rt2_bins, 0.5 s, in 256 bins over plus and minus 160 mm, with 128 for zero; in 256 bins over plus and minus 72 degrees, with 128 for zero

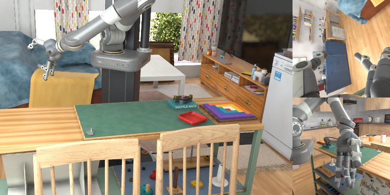R 351 -321 1015, -13 -89 -43, -12 44 -89, 84, tips 0 -55 176, 30 123 158, 0 52 178, -30 123 158. Base. Camera 1933 750 1494, -90 -26 -35, -29 95 6

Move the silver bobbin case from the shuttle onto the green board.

0 119 153 96 163 70 64 113 128 128 128 128 128 128 128 128 128 128 128 128 128 128 128
